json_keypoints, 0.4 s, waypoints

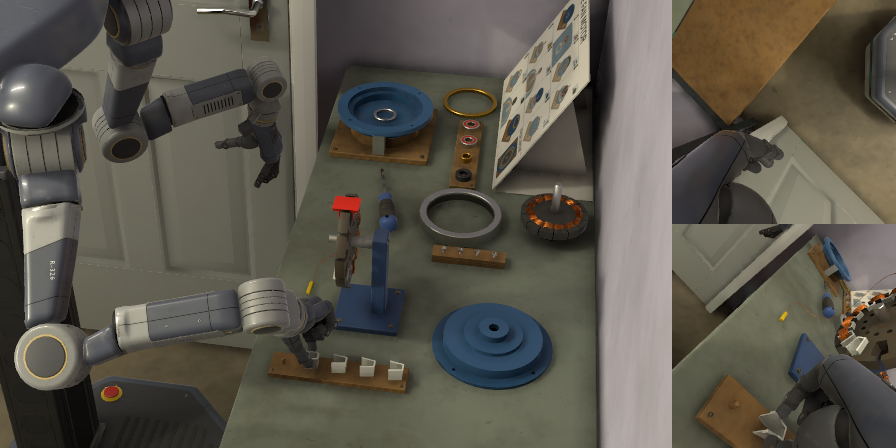R 459 -205 840, 26 4 -97, 0 100 4, 8, tips 15 31 125, 15 64 125, 6 43 74, -10 40 66, -21 39 60. L 188 422 743, -71 19 -68, -69 1 73, 96, tips 15 12 123, 21 -106 124, 4 -106 125, -12 -107 122, -28 -104 102. Base. Camera 719 -1451 2082, -14 78 -61, 99 17 0
{"right": {"points": [428.1, -209.5, 956.0, 459.0, -218.9, 839.6, 458.9, -191.3, 840.6], "thumb": [15.4, 30.8, 124.6], "index": [15.4, 63.5, 125.4], "middle": [6.5, 43.3, 74.3], "ring": [-9.9, 39.9, 66.1], "little": [-21.2, 38.9, 59.7]}, "left": {"points": [273.6, 399.9, 824.0, 148.3, 422.8, 784.9, 228.1, 422.1, 700.7], "thumb": [15.1, 12.0, 123.1], "index": [21.1, -105.7, 124.2], "middle": [4.0, -106.2, 125.3], "ring": [-12.5, -106.9, 121.5], "little": [-28.1, -104.4, 102.2]}, "base": [0.0, 0.0, 0.000]}

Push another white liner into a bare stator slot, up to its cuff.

{"right": {"points": [427.2, -209.2, 953.1, 458.6, -215.2, 837.0, 458.7, -195.2, 837.7], "thumb": [15.7, 36.0, 123.6], "index": [15.9, 58.7, 124.3], "middle": [6.5, 43.3, 71.3], "ring": [-9.9, 39.9, 63.1], "little": [-21.2, 38.9, 57.7]}, "left": {"points": [273.6, 400.1, 823.9, 148.3, 423.0, 784.7, 228.2, 422.3, 700.6]}}
